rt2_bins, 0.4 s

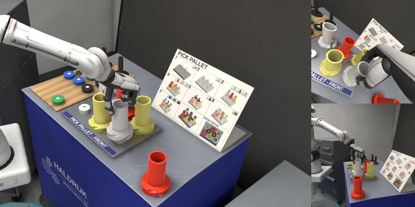R 558 -29 184, 0 0 -100, 94 35 0, 57, tips 21 26 176, 34 104 178, 9 105 177, -14 60 79, -31 60 72. Base. Camera 166 -1123 1053, 36 72 -59, 91 -41 6

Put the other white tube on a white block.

0 128 127 114 129 127 128 177 128 128 128 128 128 128 128 128 128 128 128 128 128 128 128 128 128 128
